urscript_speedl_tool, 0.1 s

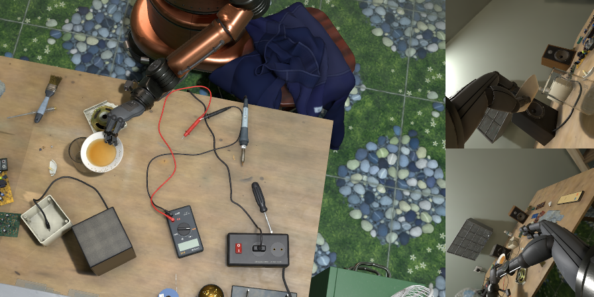R -400 1488 923, 55 -14 -82, -77 29 -56, 81, tips 13 -10 103, 18 89 104, 3 90 105, -11 90 102. L -182 1653 534, -33 52 -78, 54 79 30, 0, tips 16 -33 104, 17 -44 106, 6 -43 105, -10 -43 101. Camera 1775, 6 95 30, 100 -6 0

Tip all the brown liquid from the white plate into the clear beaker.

speedl(in_tool([0.000, 0.000, 0.000, 0.00, 0.00, 0.00]), a=5) # right
rq_move(0) # right
set_thumb([0.000, 0.000, 0.000]) # right
set_index([0.000, 0.000, 0.000]) # right
set_middle([0.000, 0.000, 0.000]) # right
set_ring([0.000, 0.000, 0.000]) # right
speedl(in_tool([-0.005, -0.002, -0.004, -0.12, -0.10, 0.23]), a=5) # left
rq_move(255) # left
set_thumb([0.000, 0.000, 0.000]) # left
set_index([0.000, 0.000, 0.000]) # left
set_middle([0.000, 0.000, 0.000]) # left
set_ring([0.000, 0.000, 0.000]) # left
